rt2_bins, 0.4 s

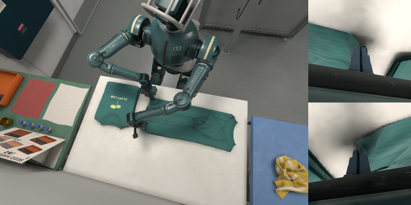R 305 -33 859, 13 24 -96, -20 96 22, 3. L 537 5 860, 0 18 -98, 21 -96 -17, 2. Base. Camera 657 221 1886, -30 -20 -93, -43 90 -6

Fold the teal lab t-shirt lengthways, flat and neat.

0 125 140 150 135 131 129 254 125 141 151 129 123 126 253 128 128 128
